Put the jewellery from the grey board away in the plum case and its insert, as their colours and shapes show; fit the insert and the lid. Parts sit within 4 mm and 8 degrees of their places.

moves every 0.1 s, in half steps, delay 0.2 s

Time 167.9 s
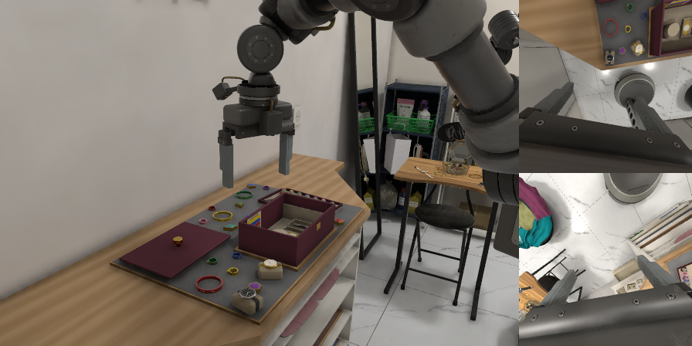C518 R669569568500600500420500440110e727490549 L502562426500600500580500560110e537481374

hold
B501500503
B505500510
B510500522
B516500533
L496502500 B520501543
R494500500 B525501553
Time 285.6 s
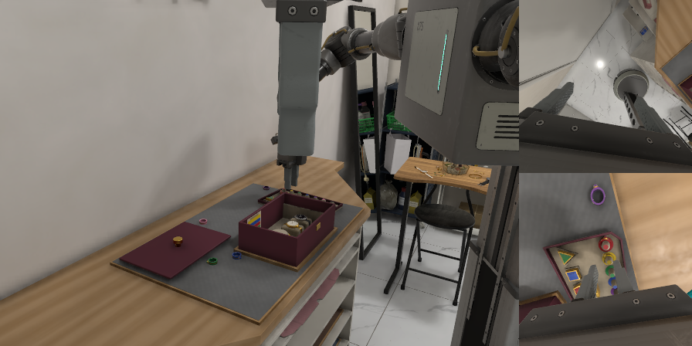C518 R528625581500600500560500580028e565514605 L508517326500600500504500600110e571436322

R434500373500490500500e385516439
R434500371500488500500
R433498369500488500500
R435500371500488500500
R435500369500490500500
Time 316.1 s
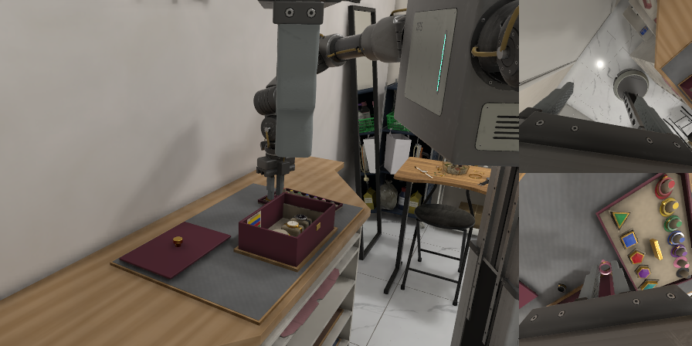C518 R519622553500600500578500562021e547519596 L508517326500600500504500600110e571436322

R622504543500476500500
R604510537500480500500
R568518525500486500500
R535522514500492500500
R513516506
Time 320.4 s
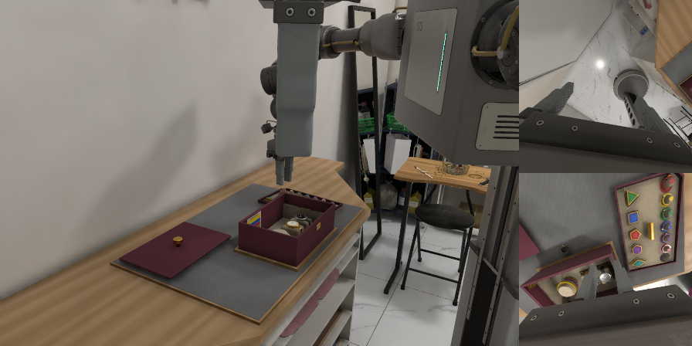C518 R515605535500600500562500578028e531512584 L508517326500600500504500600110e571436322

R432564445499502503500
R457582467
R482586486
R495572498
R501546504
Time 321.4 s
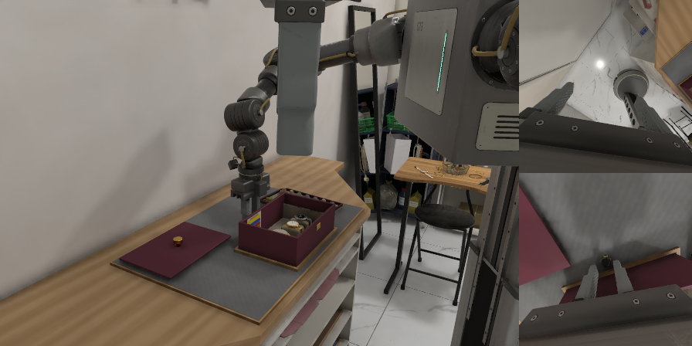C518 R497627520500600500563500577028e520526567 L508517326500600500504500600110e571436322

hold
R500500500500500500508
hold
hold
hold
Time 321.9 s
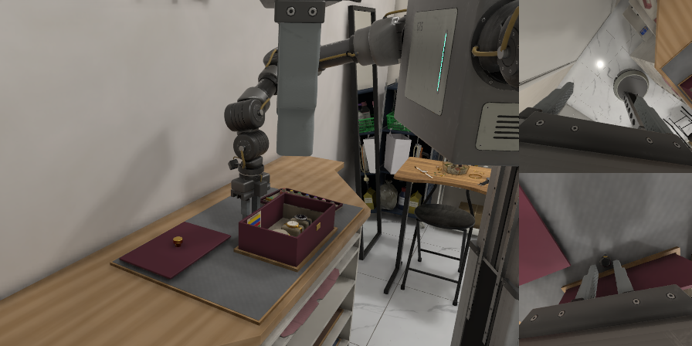C518 R497627520500600500563500577029e520526567 L508517326500600500504500600110e571436322

R502502499500502500500
R502508499500508500500
R502518499500510500500
R500530500500508500500
R500532500500506500500
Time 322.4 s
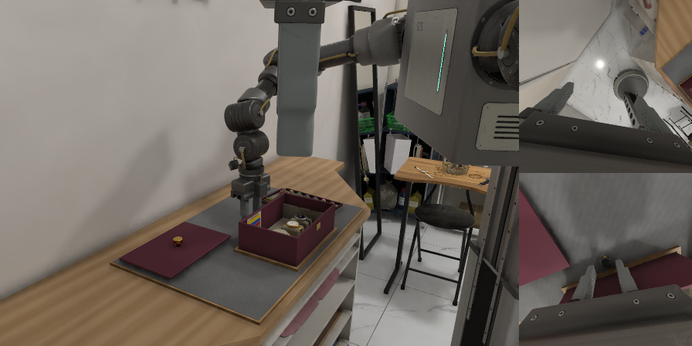C518 R498628520500600500565500576036e520526567 L508517326500600500504500600110e571436322

R500526500
R500514500
hold
hold
hold
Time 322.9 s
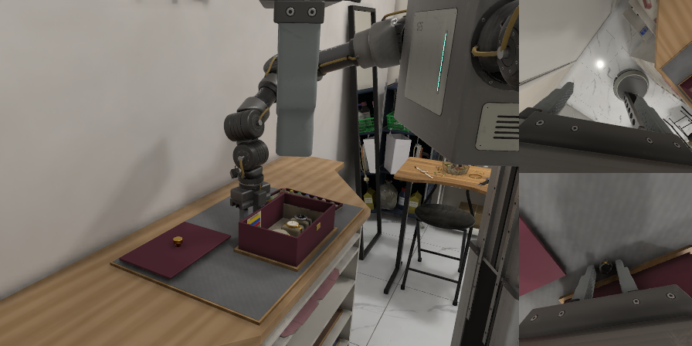C518 R498634520500600500569500573036e520531565 L508517326500600500504500600110e571436322

R500500500500500500463
hold
hold
hold
hold
hold
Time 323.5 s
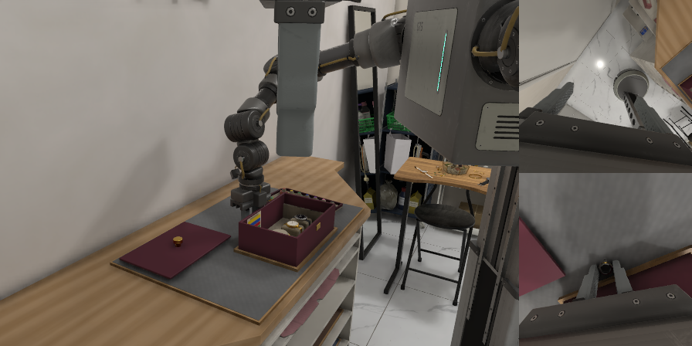C518 R498634520500600500569500573021e520531565 L508517326500600500504500600110e571436322

R500496500
R500488500
R500468500
R500442500e494458511
R500418500
R503404503500500500500
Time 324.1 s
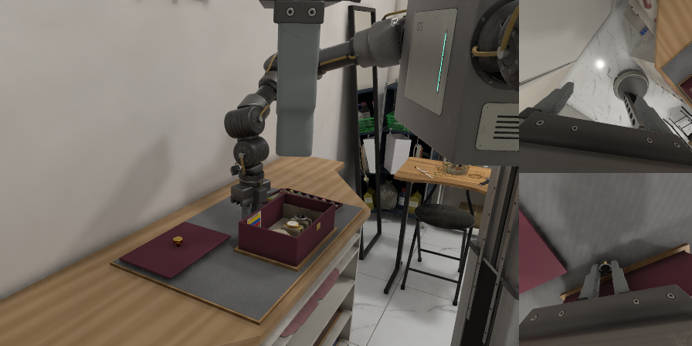C518 R498630520500600500569500573021e520529566 L508517326500600500504500600110e571436322

R518408513500498500500
R540422525
R566448543500498500500
R592472561500496500500
R610490574499494498500
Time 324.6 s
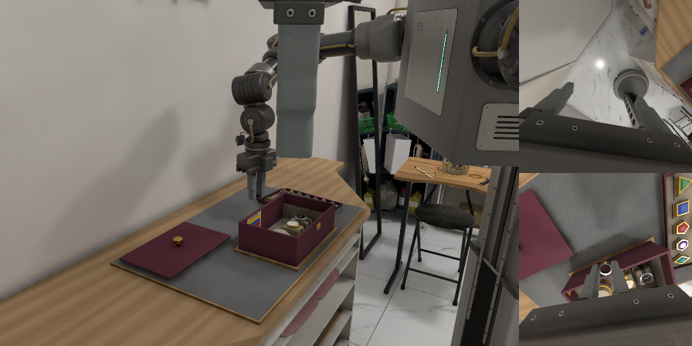C518 R505608524499600500568501574021e524514576 L508517326500600500504500600110e571436322

R617500577499494498500e591496581
R618504579501494497500e598496576
R620510578502494499500e613500577
R617528577500496500500e628508571
R617554575500496500500
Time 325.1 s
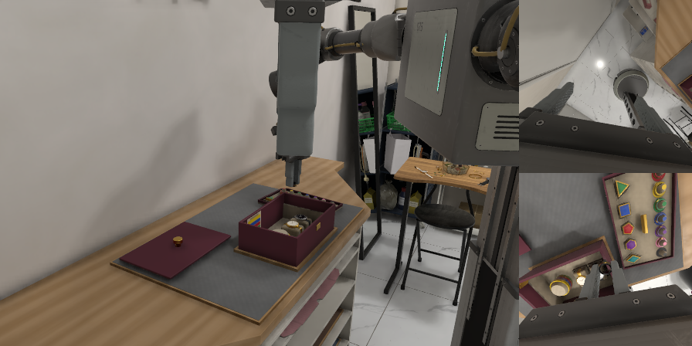C518 R530607542500600500564500577021e542513593 L508517326500600500504500600110e571436322

R611574573499494498500
R596580566
R573570551500496500500
R542544531
R518520513
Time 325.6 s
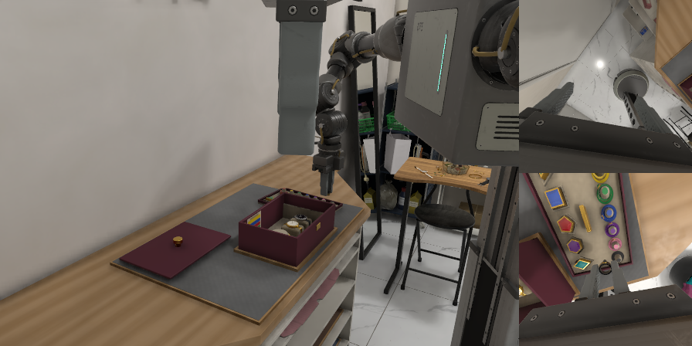C518 R559624561501600500561500579021e577517608 L508516326500600500504500600110e571436322

R505506502
hold
hold
hold
hold
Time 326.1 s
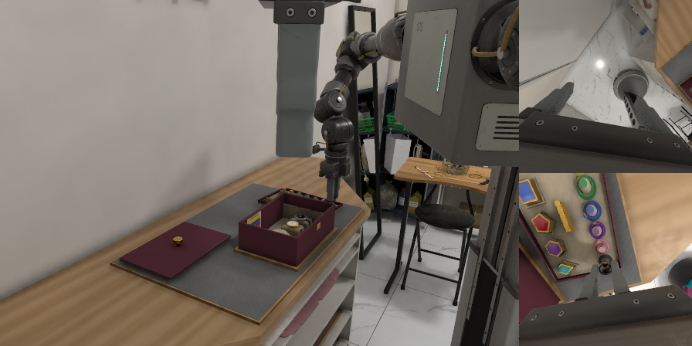C518 R561627562500600500560500580021e579517608 L508517326500600500504500600110e571436322

hold
hold
hold
R500514500
R500528500
R500528500
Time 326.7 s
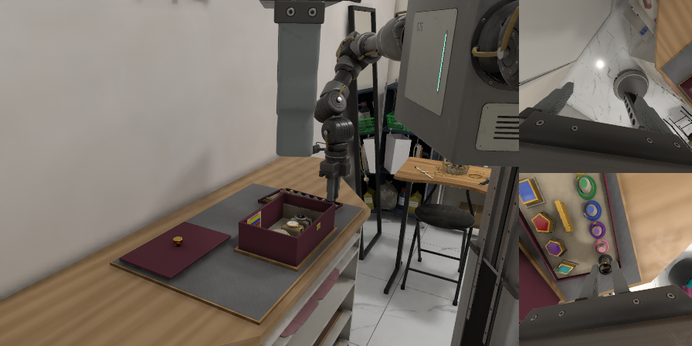C518 R561627562500600500560500580021e579517608 L508517326500600500504500600110e571436322

R498516501
R498510501
R500508500
R502508499
R502506499
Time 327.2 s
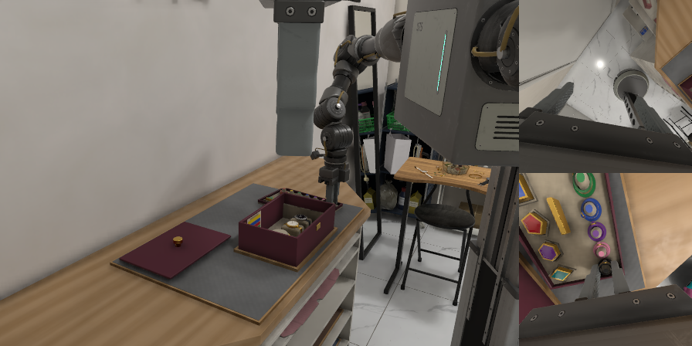C518 R561632562500600500560500580021e577520607 L508517326500600500504500600110e571436322

hold
hold
hold
R500500500500500500510
R500500500500500500508
hold
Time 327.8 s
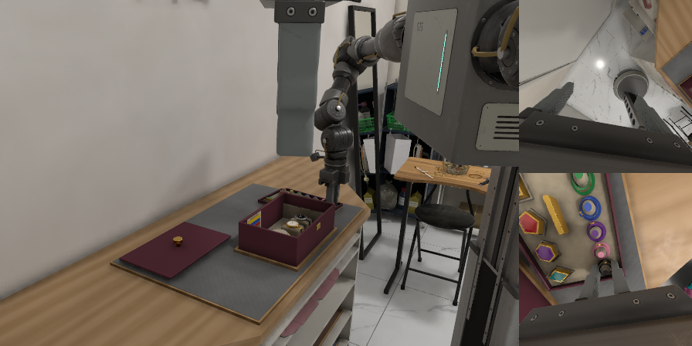C518 R561633562500600500560500580021e577521607 L508517326500600500504500600110e571436322

hold
R500494500
R500486500
R494472500
R484456504
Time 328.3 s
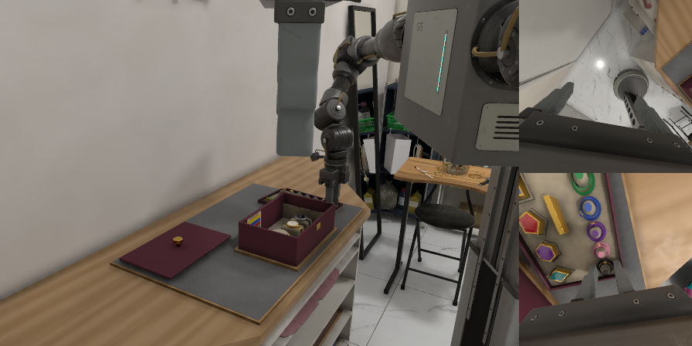C518 R561632562500600500560500580029e577521607 L508517326500600500504500600110e571436322

R461456509
R431472516
R408490518
R401498521e443500485
R417500517e450498487
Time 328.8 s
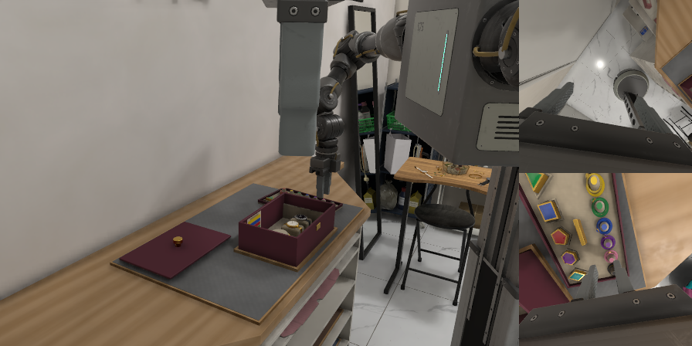C518 R548624565500600500560500580029e574517607 L508517326500600500504500600110e571436322

R447500512e467496491
R478500504
hold
R498500501
hold
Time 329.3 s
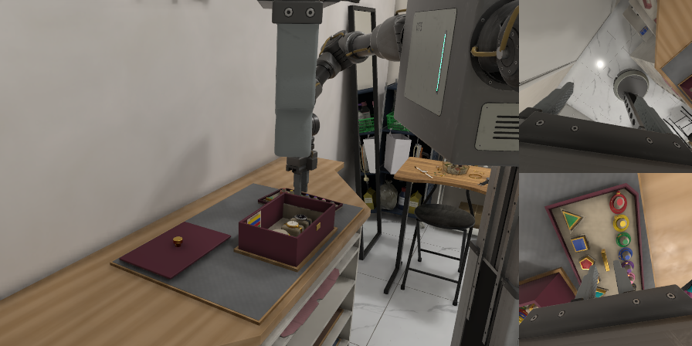C518 R536624567501600500560500580029e567516605 L508517326500600500504500600110e571436322

hold
hold
hold
hold
hold
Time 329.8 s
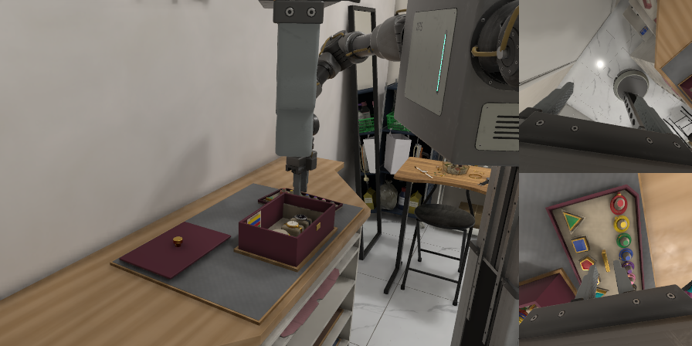C518 R536624567500600500560500580029e567517605 L508517326500600500504500600110e571436322

R500506500500500500492
R500514500
R500528500
R502538499
R500534500
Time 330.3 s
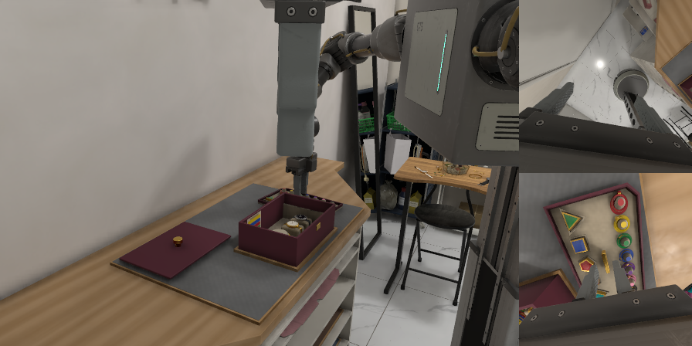C518 R536626567500600500560500580021e566517605 L508517326500600500504500600110e571436322

R500522500
R500510500
hold
hold
R500500500501500502479
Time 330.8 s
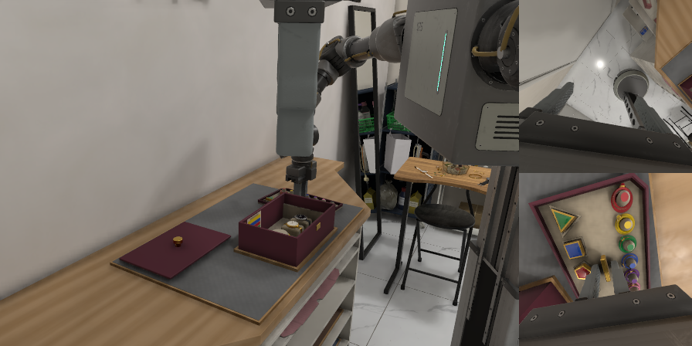C518 R536632567500600500560500580021e564521603 L508517326500600500504500600110e571436322

hold
R500500500500500500500
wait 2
R500496500
R500492500
R500480500
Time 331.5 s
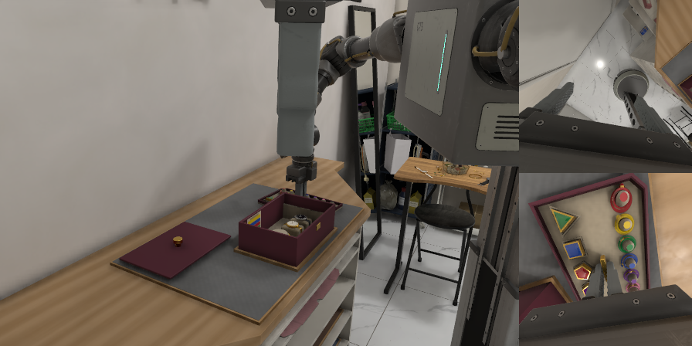C518 R536632567500600500560500580007e564521604 L508517326500600500504500600110e571436322

R500466500
R500448500
R501434497500498500500
R498426490500494500500
R495424482500486500500
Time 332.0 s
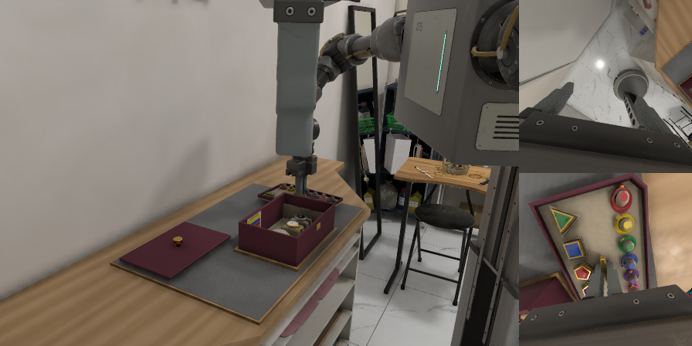C518 R536624568500600500560500580007e568516605 L508517326500600500504500600110e571436322

R492430469500474500500
R489434455500464500500
R489450442500454500500e451484484
R485462433500448500500
R484480429499444498500
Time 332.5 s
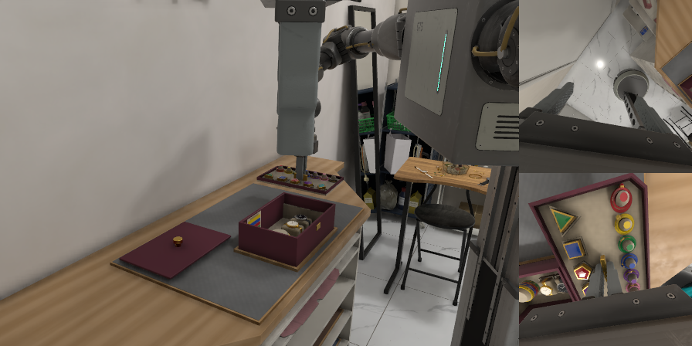C518 R535608562500600500546500589007e567512606 L508517326500600500504500600110e571436322

R483490427499442498500
R485496428500442500500
R485498428500444500500e417498451
R485500428500444500500e414490443
R485498427500442500500e417492440
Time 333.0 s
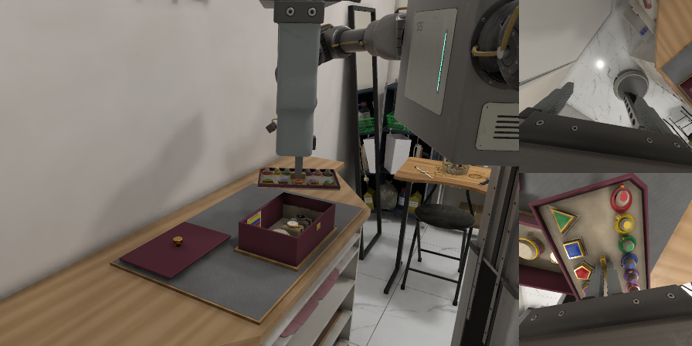C518 R531603543500600500495500600007e544512595 L508517326500600500504500600110e571436322

R485498428498442501500e429498437
R484498429498444501500e432494434
R484498431500444500500e430486428
R484498431500444500500e435490420
R487502432500446500500e445500429
